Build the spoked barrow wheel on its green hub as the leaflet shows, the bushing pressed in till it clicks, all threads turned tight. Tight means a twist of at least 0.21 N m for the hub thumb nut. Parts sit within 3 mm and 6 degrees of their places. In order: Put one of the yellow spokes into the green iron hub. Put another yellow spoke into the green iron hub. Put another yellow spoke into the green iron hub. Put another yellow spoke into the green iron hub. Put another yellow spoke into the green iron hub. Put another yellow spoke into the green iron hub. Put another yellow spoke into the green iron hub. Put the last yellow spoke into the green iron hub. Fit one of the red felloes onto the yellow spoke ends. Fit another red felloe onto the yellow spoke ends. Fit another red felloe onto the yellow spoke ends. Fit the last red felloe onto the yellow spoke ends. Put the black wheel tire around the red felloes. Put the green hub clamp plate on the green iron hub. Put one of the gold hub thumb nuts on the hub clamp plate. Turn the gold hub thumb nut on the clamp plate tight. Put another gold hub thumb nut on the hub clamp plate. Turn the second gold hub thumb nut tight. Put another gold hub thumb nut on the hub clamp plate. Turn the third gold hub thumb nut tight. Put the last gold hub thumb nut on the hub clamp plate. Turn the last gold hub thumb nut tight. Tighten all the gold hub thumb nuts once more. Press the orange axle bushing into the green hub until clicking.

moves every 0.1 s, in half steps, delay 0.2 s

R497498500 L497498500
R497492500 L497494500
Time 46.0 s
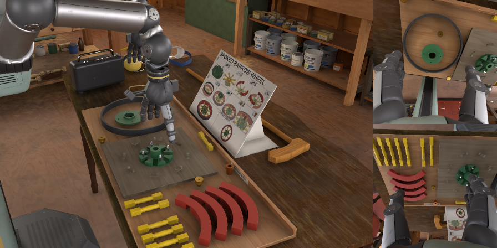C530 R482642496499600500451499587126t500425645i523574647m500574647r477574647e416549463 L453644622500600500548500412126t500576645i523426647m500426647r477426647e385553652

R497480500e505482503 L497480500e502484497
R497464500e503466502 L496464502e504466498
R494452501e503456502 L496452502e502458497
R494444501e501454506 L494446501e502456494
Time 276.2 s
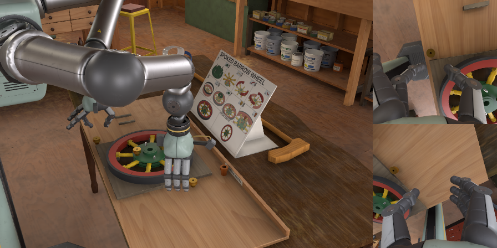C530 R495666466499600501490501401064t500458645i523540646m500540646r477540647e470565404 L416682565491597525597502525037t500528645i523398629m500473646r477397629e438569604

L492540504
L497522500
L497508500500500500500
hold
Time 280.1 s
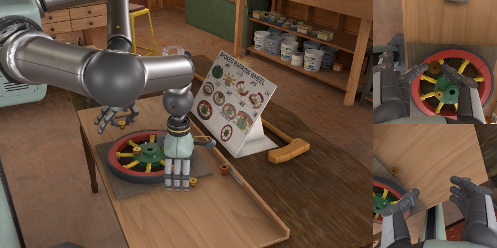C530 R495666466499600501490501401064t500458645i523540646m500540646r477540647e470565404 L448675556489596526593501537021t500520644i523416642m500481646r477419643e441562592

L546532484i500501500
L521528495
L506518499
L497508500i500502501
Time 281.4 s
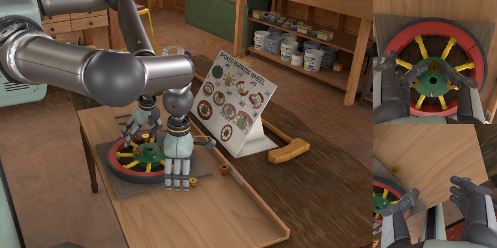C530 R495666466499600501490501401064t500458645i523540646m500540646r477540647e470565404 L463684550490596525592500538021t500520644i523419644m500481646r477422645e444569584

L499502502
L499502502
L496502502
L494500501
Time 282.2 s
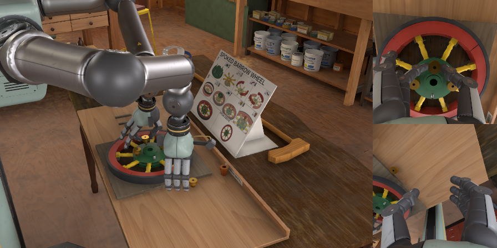C530 R495666466499600501490501401064t500458645i523540646m500540646r477540647e470565404 L462685550489596525592500539021t500520644i523419644m500481646r477422645e444570584

L499500504
L497502505
L496504502
L496504499
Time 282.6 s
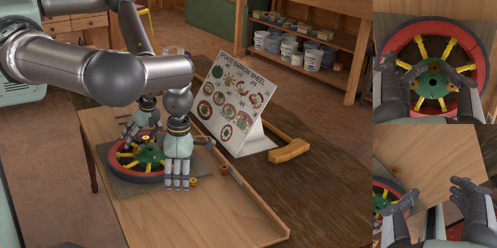C530 R495666466499600501490501401064t500458645i523540646m500540646r477540647e470565404 L463686550489596525592500539021t500520644i523419644m500481646r477422645e444570584

L498504499
L497504500
hold
hold
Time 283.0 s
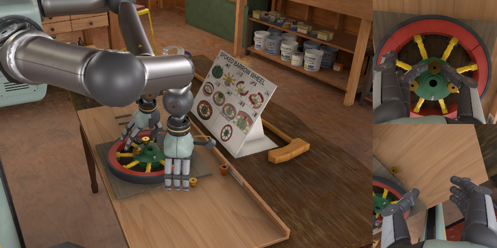C530 R495666466499600501490501401064t500458645i523540646m500540646r477540647e470565404 L463687550489596525592500539021t500520644i523419644m500481646r477422645e444571583

Lt500495499i500501500m500508498
Lt500499500i500499500m500500501
Lt500501500i500499500m500499500
hold
Lt500501499i500501500m500499499
Lt500501500
Lt500506500i500499499m500495500r500498499
Lt500507500i500488493m500495500r500487493
Lt500505500i500486492r500486492
Li500484489r500486492
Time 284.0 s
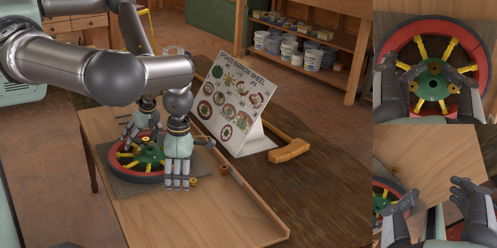C530 R495666466499600501490501401064t500458645i523540646m500540646r477540647e470565404 L463687550489596525592500539029t500524645i523419644m500477646r477421645e444571583

L497498500492500497500r500487491
L495498504480500491500i500493494r500489492
L495498507469500485500i500495495r500492494
L494498508464500485500i500496497
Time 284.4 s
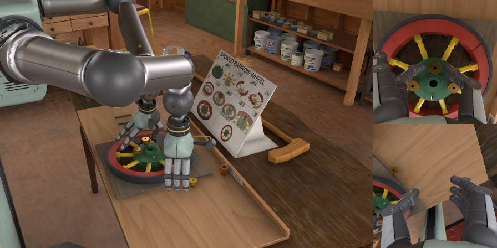C530 R495666466499600501490501401064t500458645i523540646m500540646r477540647e470565404 L463687550491597521592500539036t500527645i523402633m500474646r477404635e442571589

L492496514471500489500
L485496524r500498498
L475498521
L458500507
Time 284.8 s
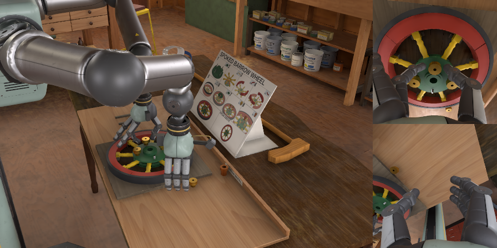C530 R495666467499600501490501401064t500458645i523540646m500540646r477540647e470565404 L462687553500600500592500539036t500527645i523397629m500474646r477399631e436570608

L467500474e506502487
L502498435e526508442
L545498434t500499500e529506435
L577498461t500493499
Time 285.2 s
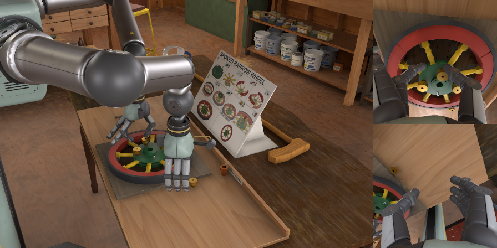C530 R495666466499600501490501401064t500458645i523540646m500540646r477540647e470565403 L456687552500600501592500540039t500531645i523398629m500474646r477399631e437570605

L562498534t500492499
L511498581t500497500
L453498572
L416500536m500509499
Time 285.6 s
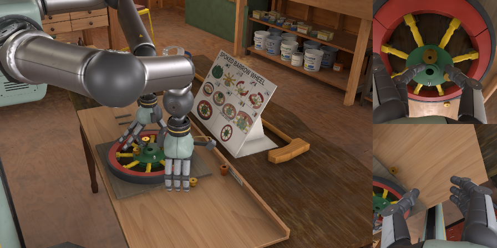C530 R495667465499600502489502401064t500458645i523540646m500540646r477540647e470565403 L469687549500600499592501539039t500528645i523398629m500471647r477399631e437570605

L432500464m500508500
L487500418m500503500e530512438
L544498428e531506429
L578496460m500499500e518500457
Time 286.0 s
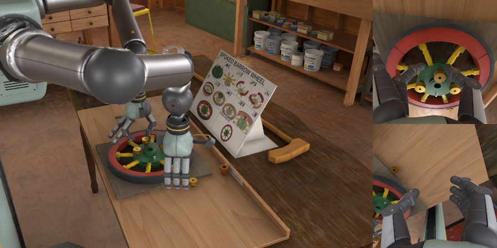C530 R494666467499600501490501401064t500458645i523540646m500540646r477540647e470565404 L456687552500600500592500540037t500529645i523398629m500474647r477399631e437571606

L561498536t500493499m500499500
L507498583t500497499
L453500572
L417502534m500509499
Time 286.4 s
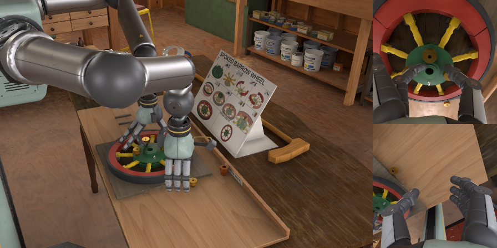C530 R495667465499600502489502401064t500458645i523540646m500540646r477540647e470565403 L469687549500600499592501539039t500528645i523398629m500472647r477399631e437570605

L433500463m500507499
L486498419
L543498430m500501500e530508430
L578496460e519498452
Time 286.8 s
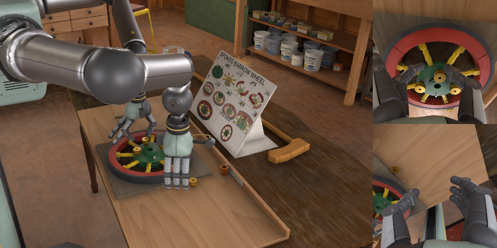C530 R495666467499600501490501401064t500458645i523540646m500540646r477540647e470565404 L456687552500600501592500540038t500529645i523398629m500474647r477399631e437571606

L562498534t500492499
L508496582t500497500
L452500574t500499500
L415502537
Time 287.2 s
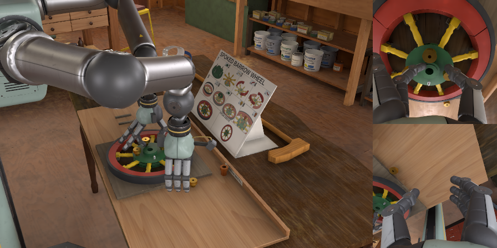C530 R495666465499600502489502401064t500458645i523540646m500540646r477540647e470565403 L469687549500600500592500539038t500528645i523398629m500472647r477399631e438570604

L433500463m500507499
L489498419m500502499
L543498430
L577498461e518504454
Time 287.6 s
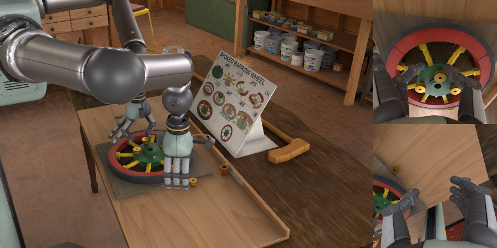C530 R494666467499600501490501401064t500458645i523540646m500540646r477540647e470565404 L456687552500600501592500540038t500529645i523398629m500474647r477399631e437571605

L561500536t500492499e499494502
L508496582t500497499e477488553
L453498572t500499500e471488565
L416500536m500509499e481492541
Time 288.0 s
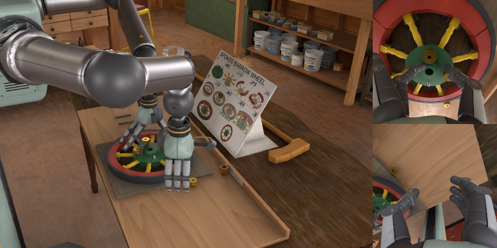C530 R495667465499600502489502401064t500458645i523540646m500540646r477540647e470565403 L469687549500600499592501539039t500528645i523398629m500472647r477399631e437570604

L432500464
L489498419m500502500
L543498430
L577498461t500494499
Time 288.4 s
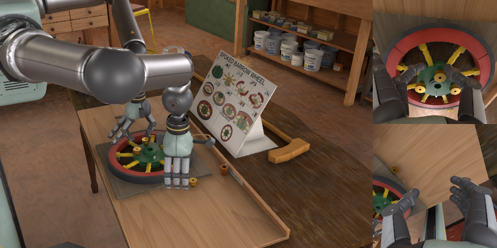C530 R494666467499600501490501401064t500458645i523540646m500540646r477540647e470565404 L456687552500600501592500540038t500529645i523398629m500474646r477399631e437570605

L561500536t500492499
L508498582t500497499
L453498572t500499500e473486559
L416500536
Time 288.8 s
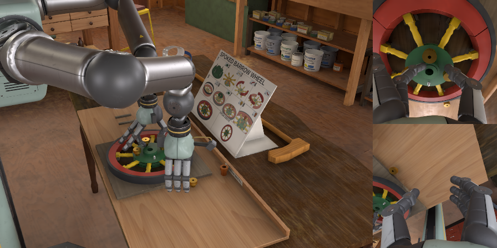C530 R495667465499600502489501401064t500458645i523540646m500540646r477540647e470565403 L469687549500600499592501539039t500528645i523398629m500472647r477399631e437571605

L433500463m500507499
L487500418m500502500
L543498430
L575498463
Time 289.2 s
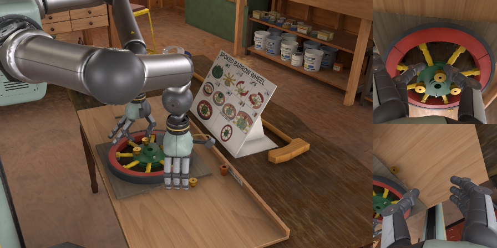C530 R494666467499600501490501401064t500458645i523540646m500540646r477540647e470565404 L456687552500600501592500540038t500530645i523398629m500474647r477399631e437571605

L561498536t500492499
L507498583t500497499e477486553
L470498567e478486548
L462500515
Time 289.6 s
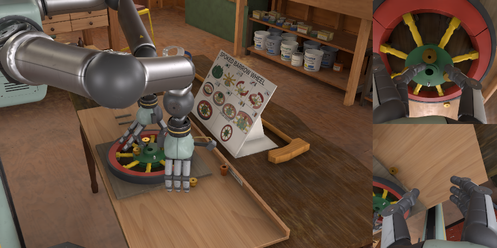C530 R495667465499600502489501401064t500458645i523540646m500540646r477540647e470565403 L469687549500600499592501539039t500528645i523398629m500472647r477399631e437571605

L475500465m500510498
L486500471m500504499
L495498489m500501499
Lm500499500
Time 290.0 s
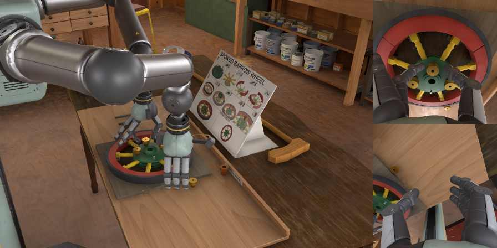C530 R495666467499600501490501401064t500458645i523540646m500540646r477540647e470565404 L462687551500600500592500539036t500527645i523398629m500474647r477399631e437571605

hold
hold
hold
L499498502
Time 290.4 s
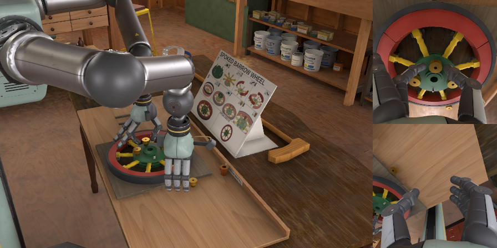C530 R495666466499600501490501401064t500458645i523540646m500540646r477540647e470565404 L462687551500600500592500539035t500527645i523398629m500474646r477399631e437571605

hold
hold
hold
L491498516
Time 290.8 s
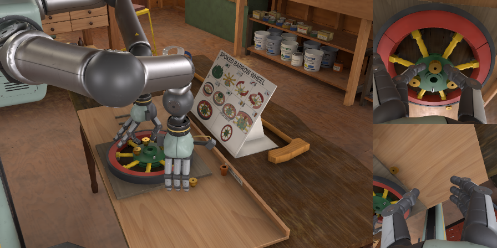C530 R495666466499600501490501401064t500458645i523540646m500540646r477540647e470565403 L462687551500600500592500539036t500527645i523398629m500474646r477399631e437570605

L482496529
L466496520
L456498496
L485500452501500498500
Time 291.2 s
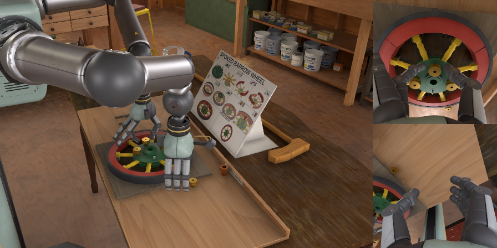C530 R495666466499600501490501401064t500458645i523540646m500540646r477540647e470565403 L460687554500600500592500539036t500527645i523398629m500474646r477399631e435570609

L525500427e531506432
L567498444t500499500
L574498496t500491499
L539498559
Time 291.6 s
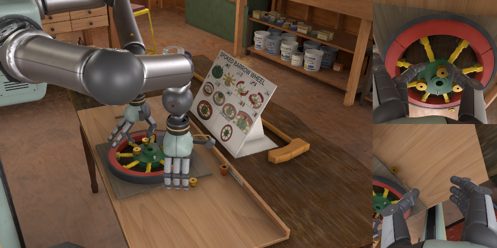C530 R495666467499600501490501401064t500458645i523540646m500540646r477540647e470565404 L461687546501600500592499540042t500534645i523398629m500474646r477399630e439571600

L485498583t500498500
L460500545
L468500490m500512499
L481500464m500509499
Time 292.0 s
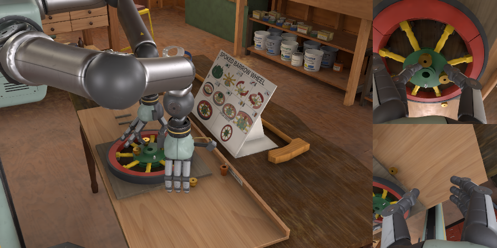C530 R495666465499600502489501401064t500458645i523540646m500540646r477540647e470565403 L466687555500600501592500540045t500527645i523398629m500465648r477399630e436570608

L494498481m500503500
L497498493
Lm500499500
Lt500498500m500502500
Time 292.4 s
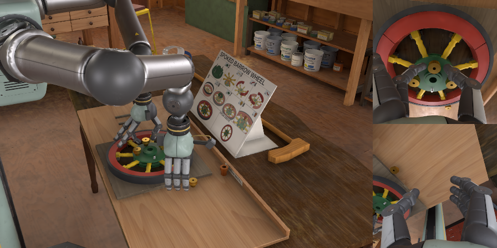C530 R495666466499600501490501401064t500458645i523540646m500540646r477540647e470565404 L463687550500600500592499539035t500527645i523398629m500475647r477399630e437571605

L496498499497502500500t500495500m500505500
L497498493
L497498493500506500500t500495500m500505500
L500498497500510500500t500495500m500505500r500499499
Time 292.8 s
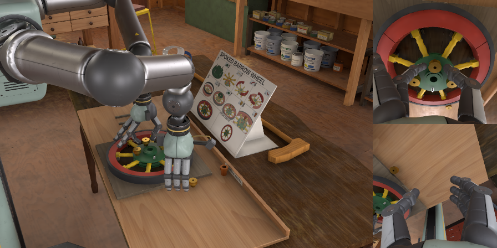C530 R495666466499600501490501401064t500458645i523540646m500540646r477540647e470565404 L462687550500600499592500538030t500525645i523398629m500478647r477399630e437571605

L497498500500518500500t500499500m500505500
L496498502500530500500t500501500m500505500e504488488
L496498502500548500500t500496499m500506498
L499498502500564500500t500488496i500503502m500515494r500501501
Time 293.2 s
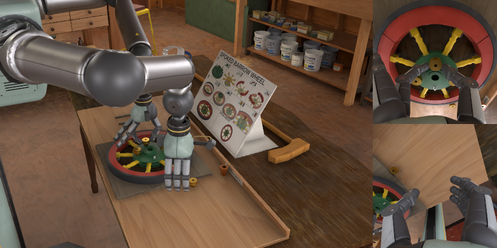C530 R495666466499600501490501401064t500458645i523540646m500540646r477540647e470565404 L463687549500600499596500528023t500522645i523398629m500482647r477399631e438569604

L499498502498584499500t500482494i500506505m500523489r500504503
L499498502498600499500t500487495i500506505m500518492r500507506e506468475
L500498500500608497500t500491497i500506505m500516494r500507506e505478479
L500498500500608497500t500490496i500506505m500519492r500506505e503490490
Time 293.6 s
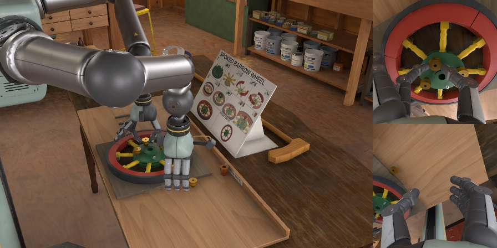C530 R495666466499600501490501401064t500458645i523540646m500540646r477540647e470565404 L462687550500600499597500474020t500520645i523401632m500482647r477402633e439564600

L502498501498608499500t500489496i500507505m500522491r500505504e501496496
L503498500498608499500t500487495i500507505m500525489r500504503e502500494
L504498498500608497500t500486494m500527487e501504498
L505498496500608497500i500504503e501502498
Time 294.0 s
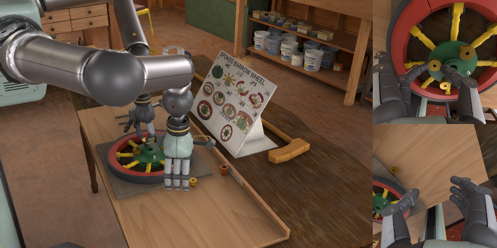C530 R495666466499600501490501401064t500458645i523540646m500540646r477540647e470565404 L462687550499600499547500412021t500519644i523408638m500481647r477409639e439562599

L503496495500608497500i500502501m500526488e500500500
L505496493498604499500i500501500e500500500
L505496493498580499500i500499499e499506504
L503496492498552499500e500506503
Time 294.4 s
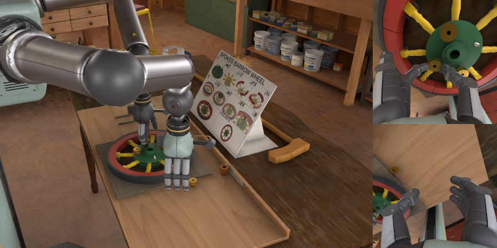C530 R495666466499600501490501401064t500458645i523540646m500540646r477540647e470565404 L462687551500600500469500405020t500519644i523413642m500481647r477411640e439562599

L504496491497538498500e502500494
L503496490497536498500
L503496490498536499500
L503496490498534499500
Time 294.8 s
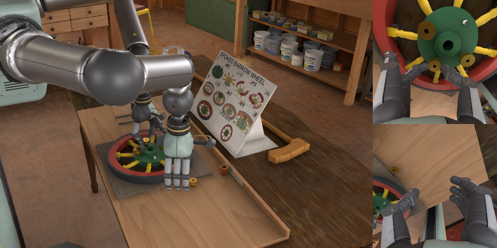C530 R495666467499600501490501401064t500458645i523540646m500540646r477540647e470565404 L462687551500600500434500425020t500519644i523416643m500482647r477411640e439562598

L503496490497528500500
L498498499500496500500
hold
hold
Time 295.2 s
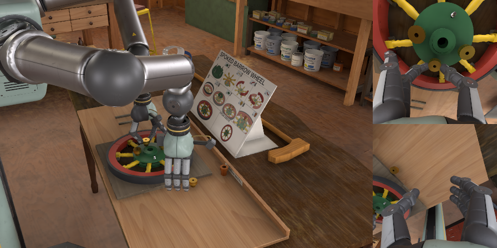C530 R495666466499600501490501401064t500458645i523540646m500540646r477540647e470565403 L462687551500600501420500440020t500519644i523416643m500482646r477411640e439560597

hold
hold
hold
Rt500496502i500508501m500505502r500508501
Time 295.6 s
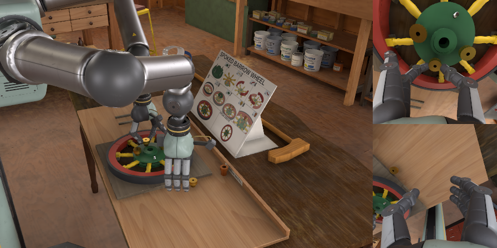C530 R495666466499600501490501401064t500458645i523540646m500540646r477540647e470565403 L462687551500600501423501436020t500520644i523416643m500482646r477411640e439560597

Rt500486503i500525501m500515503r500527500
Rt500477503i500544494m500526502r500545493
Rt500474500i500551484m500528499r500544489
Ri500540482m500521497r500534485
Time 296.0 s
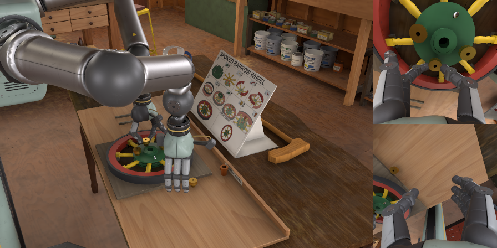C530 R495666466499600501490501401080t500451647i523554648m500549649r477555648e470565403 L462687551500600501423501436020t500520644i523416643m500482646r477411640e439560597

Rt500486497
Rr500512492
Ri500504497
Rt500499499m500499500r500505496 Lt500489496m500522491
